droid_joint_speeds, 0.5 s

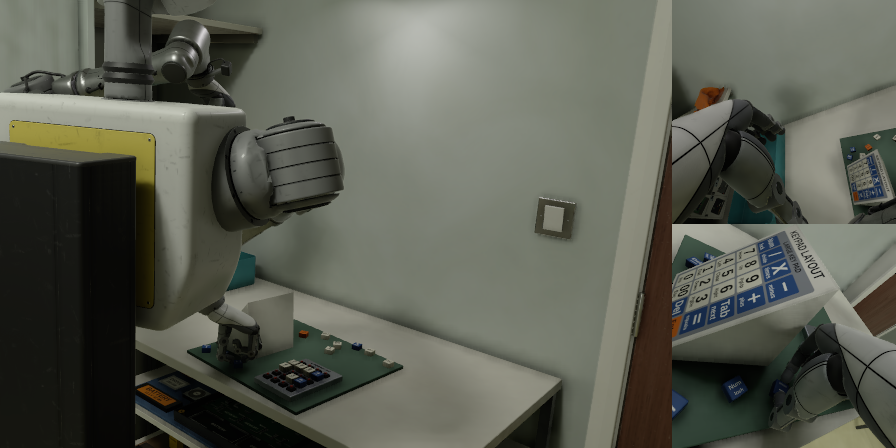R joints 87 0 -113 69 -104 82 -28, 514 55 21, 0 0 -100, 52 -86 0, 4, tips 17 36 122, 19 65 123, 7 47 79, -11 44 70. L joints 79 60 -46 129 71 -102 79, 591 160 493, 0 0 -100, -100 0 0, 104, tips 9 10 133, 25 -112 135, 6 -113 135, -11 -113 131. Torso joints 835. Base. Camera -667 -537 621, 93 30 -20, 32 -94 7

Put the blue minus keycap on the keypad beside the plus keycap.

[-0.03, 0.11, 0.13, -0.03, 0.30, 0.25, 0.44, 1.00, 0.000, 0.002, 0.002, 0.000, -0.002, 0.001, 0.000, 0.000, -0.008, 0.000, 0.000, -0.008, 0.00, 0.00, 0.00, 0.00, 0.00, 0.00, 0.00, 0.00, 0.000, 0.000, 0.000, 0.000, 0.000, 0.000, 0.000, 0.000, 0.000, 0.000, 0.000, 0.000, 0.000, 0.000, 0.000, 0.000]
